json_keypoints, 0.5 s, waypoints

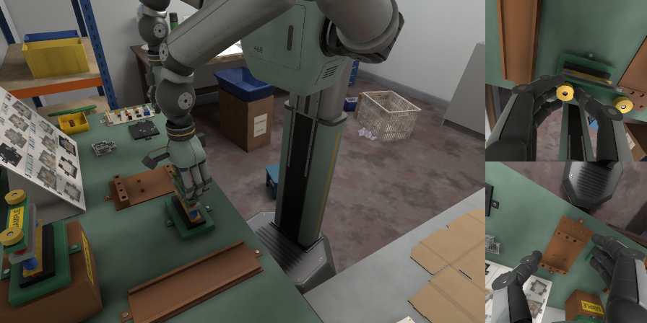R 379 -190 210, -2 4 -100, -34 94 4, 79, tips 0 -49 145, 23 47 147, 0 48 147, -23 47 147. L 491 84 141, 0 4 -100, -3 -100 -4, 23, tips 0 19 145, 23 -11 144, 0 -21 147, -23 -12 144. Base. Camera 750 564 600, -54 -61 -58, -75 66 0
{"right": {"points": [380.9, -194.5, 329.4, 395.8, -236.1, 207.3, 361.8, -143.0, 211.7], "thumb": [0.0, -48.7, 145.0], "index": [23.0, 47.3, 146.8], "middle": [0.0, 48.2, 146.7], "ring": [-23.0, 47.3, 146.8]}, "left": {"points": [490.7, 79.0, 260.4, 490.2, 63.0, 139.6, 491.5, 105.5, 141.5], "thumb": [0.0, 19.4, 144.7], "index": [23.0, -11.4, 144.4], "middle": [0.0, -21.0, 147.2], "ring": [-23.0, -11.7, 144.3]}, "base": [0.0, 0.0, 0.000]}

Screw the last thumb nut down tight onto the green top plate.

{"right": {"points": [380.8, -194.1, 329.3, 395.8, -235.9, 207.2, 361.6, -142.5, 211.6], "thumb": [0.0, -49.0, 144.7], "index": [23.0, 47.4, 146.4], "middle": [0.0, 48.1, 146.7], "ring": [-23.0, 47.0, 146.5]}, "left": {"points": [485.7, 83.7, 258.6, 477.3, 81.6, 138.1, 502.7, 91.6, 139.3], "thumb": [0.0, 11.4, 141.7], "index": [23.0, -11.5, 144.3], "middle": [0.0, -10.9, 144.2], "ring": [-23.0, -11.4, 144.4]}, "base": [0.0, 0.1, 0.000]}
